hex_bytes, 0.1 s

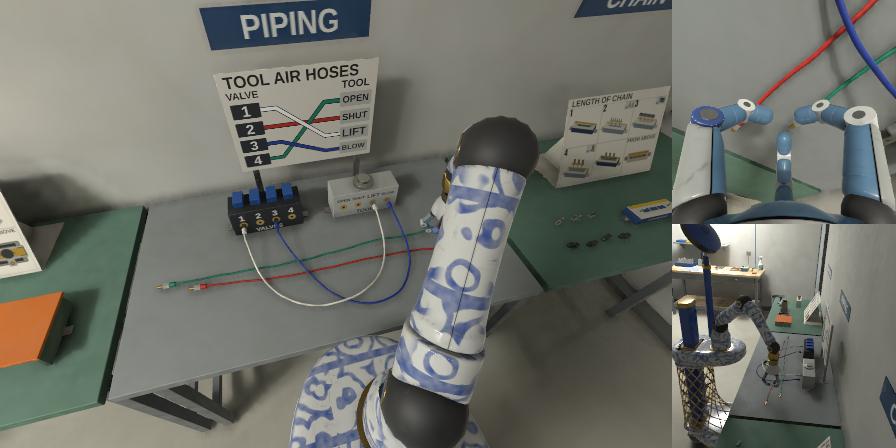R 317 696 559, 9 99 5, -42 -1 91, 27, tips 0 -22 132, 18 10 133, -19 11 132. Base. Camera 1605, 0 76 65, 100 0 0

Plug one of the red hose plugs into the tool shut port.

7937A386280D8238D4CF0800800800800800800800800800800800800
